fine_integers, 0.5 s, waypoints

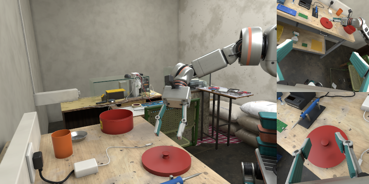R 607 -557 96, 77 -4 -63, -5 -100 0, 66. L 404 13 335, 37 -78 -50, -76 -57 32, 144. Camera 1215 -407 382, -90 -37 -22, -37 93 -5
60732,-55703,9552,28180,-731,13344,6584,40408,1294,33462,20929,-8221,9547,14400

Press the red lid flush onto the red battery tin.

63124,-55902,3780,28185,-737,13349,6584,40404,1287,33460,20929,-8222,9545,14400
